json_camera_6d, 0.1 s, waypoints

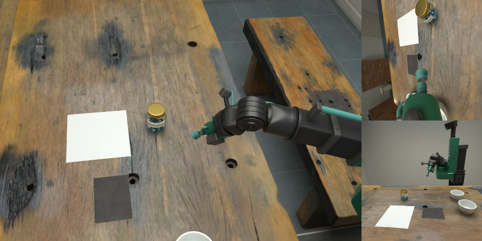R 38 40 1001, -66 29 70, 75 14 64, 40. Camera 977, 7 -66 -75
{"arm": {"position": [0.038, 0.040, 1.001], "rotation": [-0.085, -0.946, 0.312, 0.751, 0.145, 0.645], "gripper": 0.040}}

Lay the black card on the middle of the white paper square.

{"arm": {"position": [-0.032, 0.080, 1.007], "rotation": [-0.139, -0.882, 0.450, 0.697, 0.236, 0.678], "gripper": 0.040}}
